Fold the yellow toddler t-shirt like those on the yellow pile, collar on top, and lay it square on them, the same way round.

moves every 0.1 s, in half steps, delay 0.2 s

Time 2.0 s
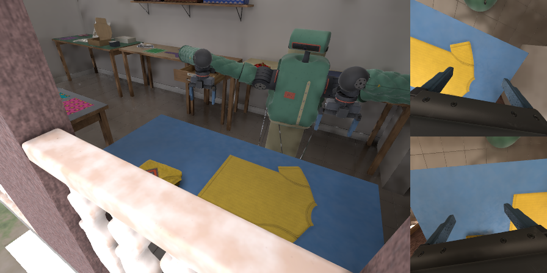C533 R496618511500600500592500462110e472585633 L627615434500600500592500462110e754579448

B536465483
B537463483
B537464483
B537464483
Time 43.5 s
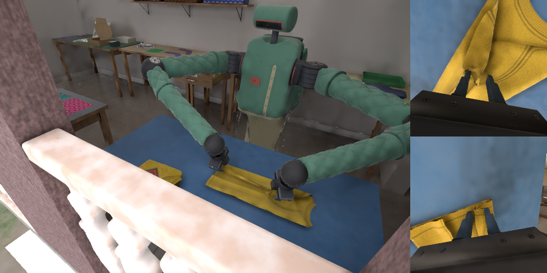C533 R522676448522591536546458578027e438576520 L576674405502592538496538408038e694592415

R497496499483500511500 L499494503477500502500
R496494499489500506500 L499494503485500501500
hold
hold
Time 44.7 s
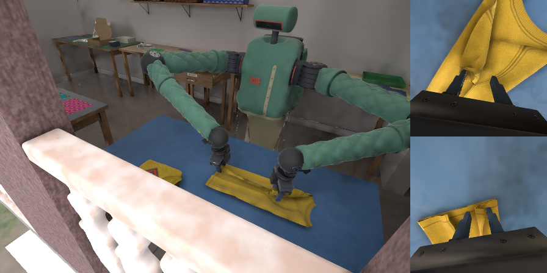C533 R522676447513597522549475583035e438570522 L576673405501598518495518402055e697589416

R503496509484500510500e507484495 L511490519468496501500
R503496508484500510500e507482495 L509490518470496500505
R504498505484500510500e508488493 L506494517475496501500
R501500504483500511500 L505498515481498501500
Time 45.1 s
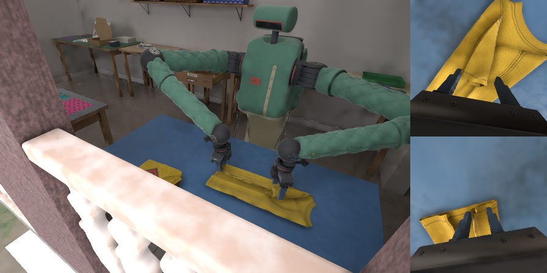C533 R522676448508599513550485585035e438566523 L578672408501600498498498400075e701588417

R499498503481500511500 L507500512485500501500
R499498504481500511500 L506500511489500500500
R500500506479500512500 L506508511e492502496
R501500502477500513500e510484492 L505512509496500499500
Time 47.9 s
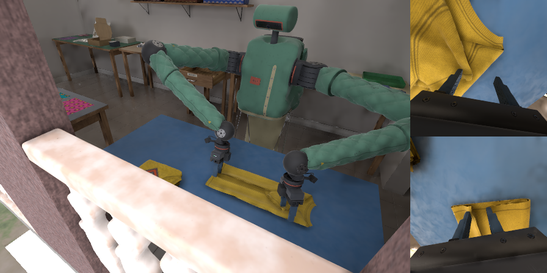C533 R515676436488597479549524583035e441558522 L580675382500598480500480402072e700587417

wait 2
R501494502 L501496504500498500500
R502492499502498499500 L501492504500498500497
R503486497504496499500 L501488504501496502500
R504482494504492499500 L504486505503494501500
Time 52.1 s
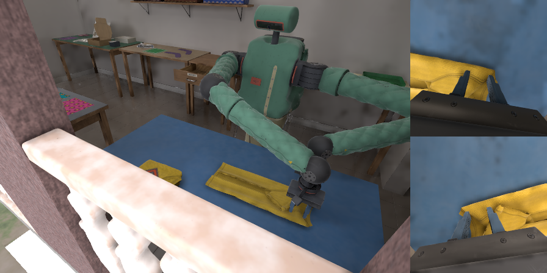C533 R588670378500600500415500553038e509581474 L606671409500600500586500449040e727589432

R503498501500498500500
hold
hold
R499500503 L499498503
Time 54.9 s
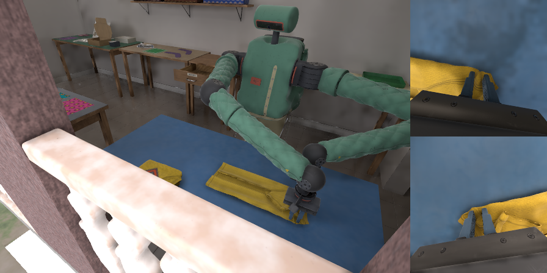C533 R587679379500600500414500551017e509587473 L604680410500600500586500449019e724592430

R499498503500500500495 L499500503500500500495
L499500503500500500495
hold
hold
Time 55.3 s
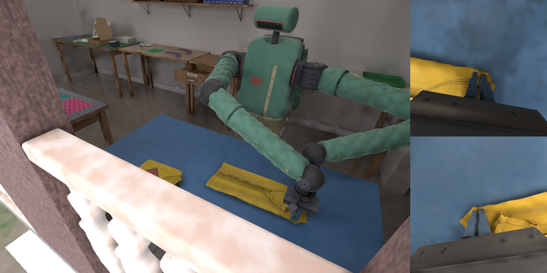C533 R587679379500600500414500551004e509587473 L604680410500600500586500449007e724592430

hold
R499496504 L499498504
R499492504499500498500 L499494504
R499484503 L499486503497502499500
R497474503497500497500e506498498 L497476503497502497500e487492494
R496466506497500497500e500494500 L496466506498500494500e488486490
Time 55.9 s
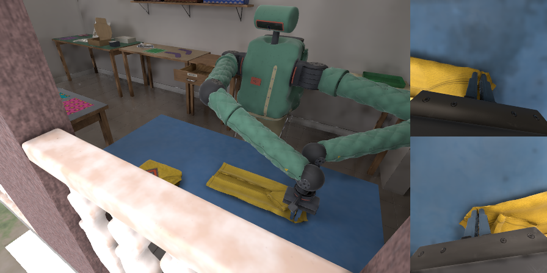C533 R587679379501600500414501551004e508587474 L604679410500600500586500449007e724592430

R492458507496500495500e491494503 L492460507498500494500e487486488
R489454510497500492500e483494506 L488454509496500495500e483488487
R481448513497500492500e474488510 L483448512495500493500
R472442517495500493500e464484513 L475440518495500491500
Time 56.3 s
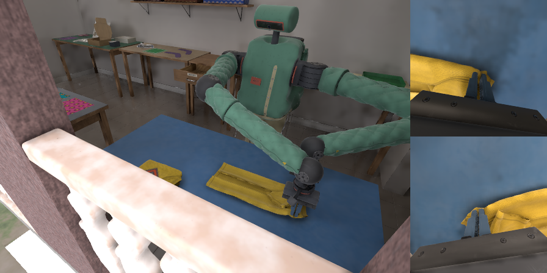C533 R586672380503600497414504551004e505583475 L603672411504600498586496449007e722589429

R465438521495500491500e452482520 L465438521495500491500
R456440526494500489500 L458442526495500491500
R450444531495500491500 L451444530495500491500
R445452535497500491500 L447450534494500489500
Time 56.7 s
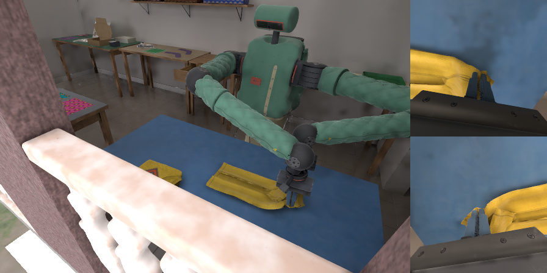C533 R579660383509599494414511551004e494576479 L597660414509599494585489449007e717584425

R442456534497500491500e435492537 L443456536495500491500
R435462537495500491500e431494540 L437464538497500491500
R434468541495500491500e430502542 L435470538497500491500
R430478542495500491500e426512548 L433476539495500491500
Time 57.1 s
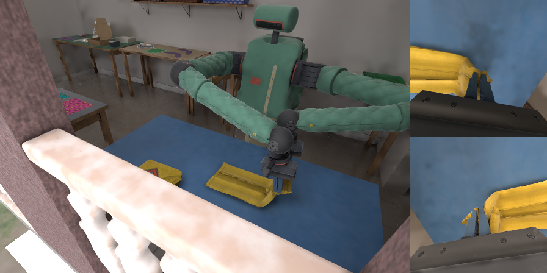C533 R567650390516598490415519550004e478571488 L585651421516598490584481450007e702579419

R427484544495500491500e429514549 L430482542495500491500
R427492544497500491500e428522554 L428490543495500491500
R428498543496500489500e431528555 L430498542495500491500
R430506542495500491500e436534553 L434508541495500491500
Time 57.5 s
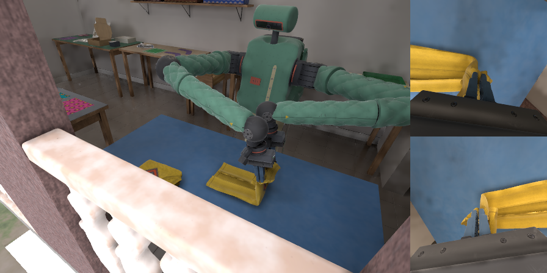C533 R552647399522597486417526549004e460570500 L570647429522597487583474450007e682574412

R431512540495500491500e441534553 L434514541495500491500
R433520539495500491500e443538555 L435520538495500491500
R437526538495500491500e449542553 L441526536495500491500
R445532535495500491500e456544548 L447532534495500491500
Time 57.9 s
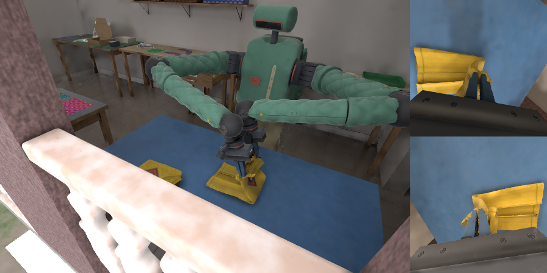C533 R537649407529594483419534548004e445573513 L556649437529594483581466452007e660572408

R448538532494500489500 L450538533495500491500
R456542526495500491500 L456542526493500492500e414520504
R461548523495500491500 L463546522493500492500
R473544518495500491500 L472546517495500493500
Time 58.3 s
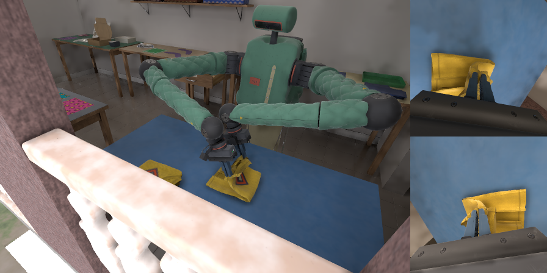C533 R525657414535591479421541547004e434580525 L544657444535591480578459453007e640575408

R479542514495500493500 L481542513495500493500
R488536509496500495500e493540511 L491536510496500495500
R494532506498500494500e499532503 L494532506496500495500
R499524503498500494500 L499526503
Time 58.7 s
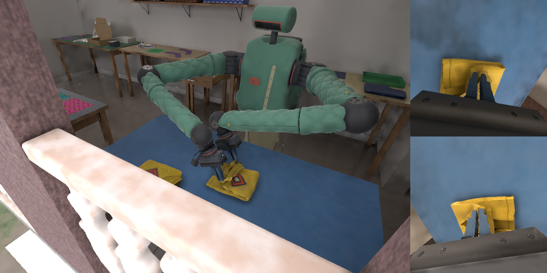C533 R519667417540588476424547545004e429590533 L538667447541588476576453455007e626580409

R501520502 L501520502499500498500
R501510502497500499500 L501510502499500498500
R501506502 L501506502
hold
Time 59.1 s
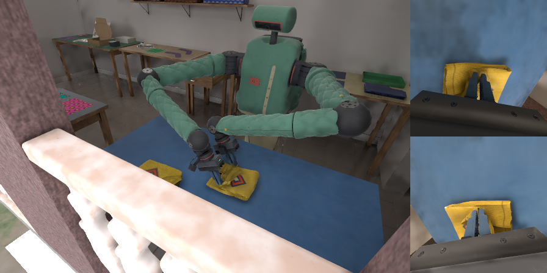C533 R518672418543587475425550544004e428594535 L538672448542587475575451456007e622583409

L503498501
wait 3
L503498501
R504498501 L504500501
R506498500 L506500500
hold
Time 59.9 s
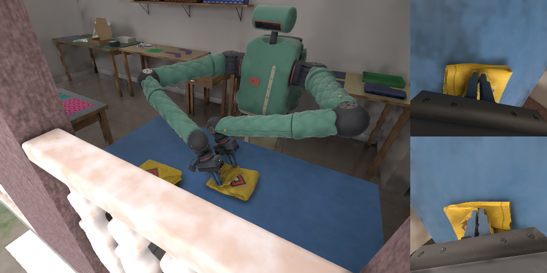C533 R518673418543587474425550544004e427595535 L538673448543587475575450456007e621584409

hold
hold
R504492501 L503492501
R506484498501500502500 L504486499
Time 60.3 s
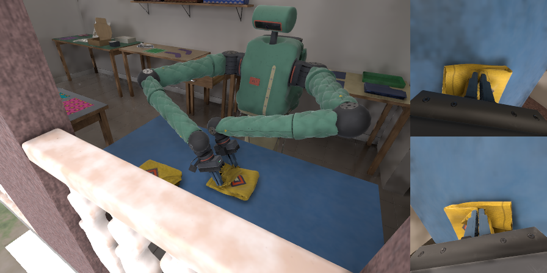C533 R518673418543587474425550544004e428595535 L538673447543587475575450456007e621584409

R511472496501500504500 L509474497501500504500
R515464495502500506500 L515464495502500506500
R523458492505500507500e518476468 L522458490505500507500e540480494
R528456488505500507500 L528456488505500507500
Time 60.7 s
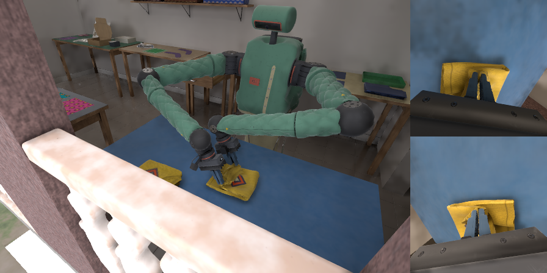C533 R520670417542587475425548544004e428593534 L539670447541588475575452455007e623583409

R532456484505500509500 L531458485505500509500
R532462482505500509500 L532462484505500509500
R537464480506500511500e540472447 L537464480505500509500
R540466477506500511500e544468446 L541468479505500509500
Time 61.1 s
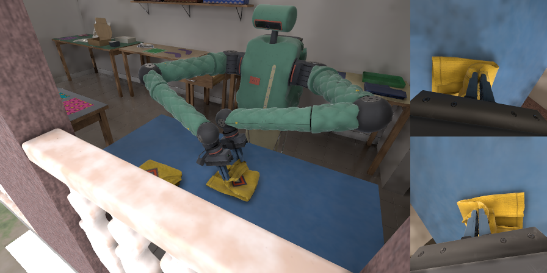C533 R525661414536591478422542546004e432586528 L545662444536591478578458454007e634577408

R548470474506500511500 L547472477506500511500
R550474473507500512500 L550474473507500512500
R548478474507500512500 L548476474506500511500e580500505
R547480477504500511500 L544480475506500511500e573502508
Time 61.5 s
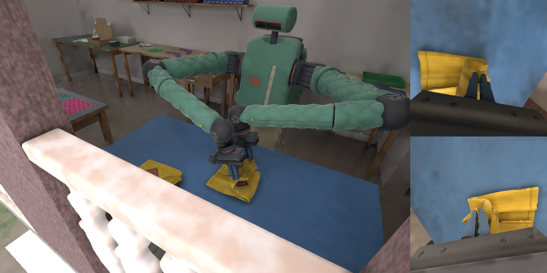C533 R534655408530594483419534548004e441578517 L554655439529594482581466452007e651575407

R532488484503500508500 L531488485505500507500e555504505
R518492491 L518494491503500503500
R503494497501500502500 L506494500
R501494502 L499494503500500500500
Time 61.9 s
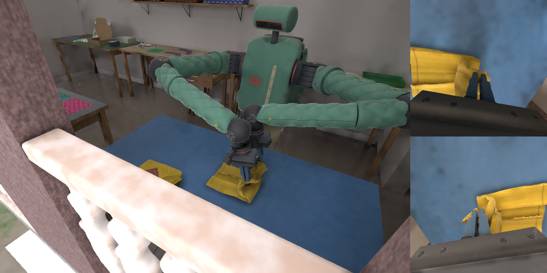C533 R543652404522596486417526549004e450573508 L562653434523596486583474450007e667575409

hold
hold
R501496502
hold
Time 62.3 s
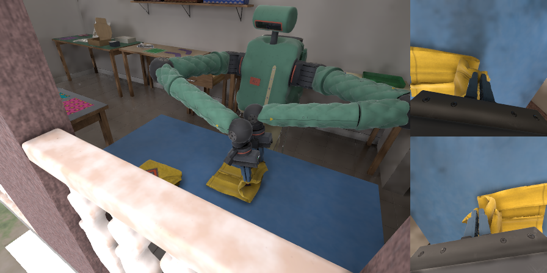C533 R543652403522597486417526549004e452573506 L562652433523596487583474450007e669575409

R497496503
R495496504 L496496506
hold
hold
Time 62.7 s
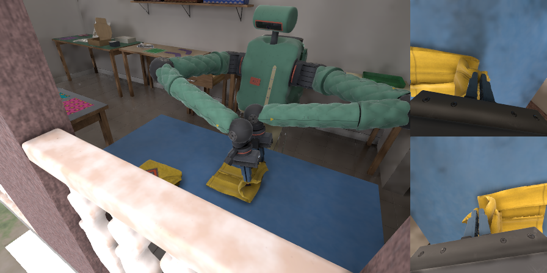C533 R543652403522597486417526549004e452573506 L563652433523596487583474450007e669575409

hold
hold
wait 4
R496498506499500498500 L495498504
R488502509499500496500 L490502508497500497500
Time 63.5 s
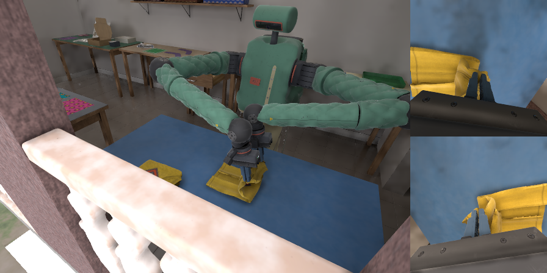C533 R543652403522597486417526549004e451573507 L562652434523596487583474450007e669575409

R478508515495502493500e478524516 L479508514495500493500
R471512519494502489500e469528526 L471512519494500489500
R464516524493500488500e462536535 L465516521493500488500
R464522524493500486500 L464522524491500488500
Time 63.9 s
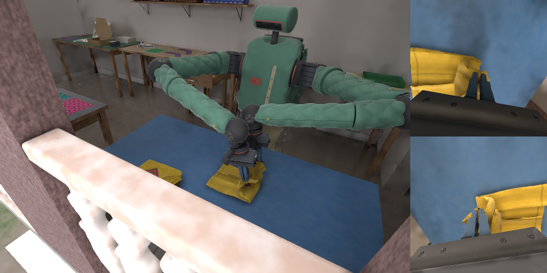C533 R541653404524596485418529549004e448575509 L560653435525596485582471451007e664575408

R466524523491500486500 L466524523491500488500
R468526522491500488500 L467526521493500488500
R469528520494500489500 L469528520494500489500
R473530518494500489500 L473530518492500490500
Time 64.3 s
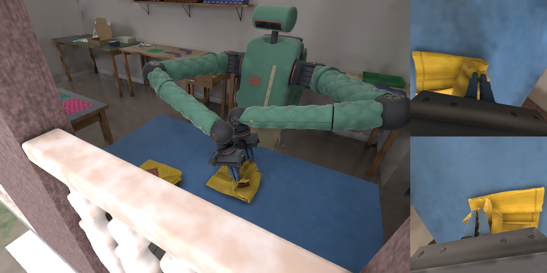C533 R533658409534592480421539547004e439582519 L553658439534592480579461453007e648575407

R475534518494500489500e477546530 L475534518492500490500e429518504
R476534517494500489500 L475534518495500491500e429500509
R479530514495500491500 L478530515495500493500e430484513
R483528512495500493500 L483528512495500493500e440492511
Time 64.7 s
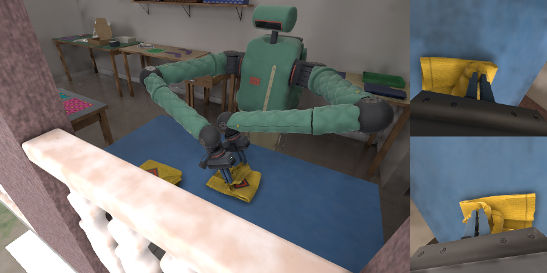C533 R527665413541588476424547545004e433590527 L546666443541588475576452455007e633578408

R488520509 L490520508
R496512506497500499510 L496512506499500498507
R501504504502500506500 L499502503504500505500
R499496504506500511521 L499494503507500512521
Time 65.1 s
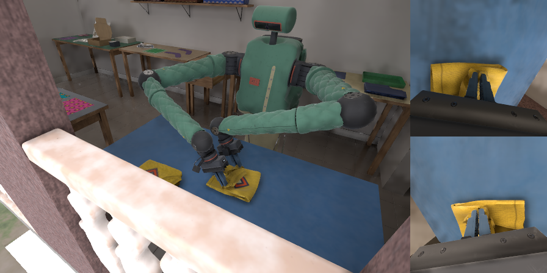C533 R522671415545585473427553544004e429596532 L542672445545585473573447457007e622576410

R501490502509500514500 L499492503507500514500
R499490503510500516514 L499492503507500514514
R497490503507500514500e519476470 L497492503509500514500
R497492503507500514514 L497492503509500514513
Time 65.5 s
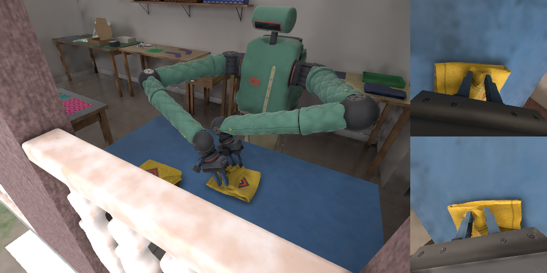C533 R522672416540588476424547545027e430593530 L541672445540589476576454455028e626577409

R497490503509500514500 L497492503507500514500
R498494505509500514500 L498494505507500514500
L499492503505500509500
R501494502501500504500
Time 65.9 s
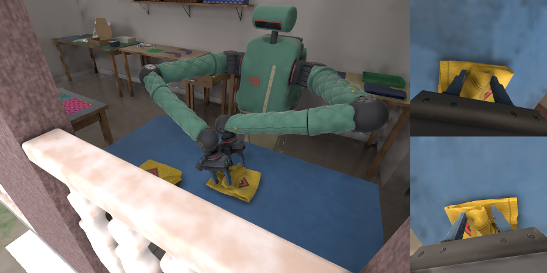C533 R521671416531593482420536548055e433587526 L540671446531593482580464452055e633578408

hold
hold
hold
hold
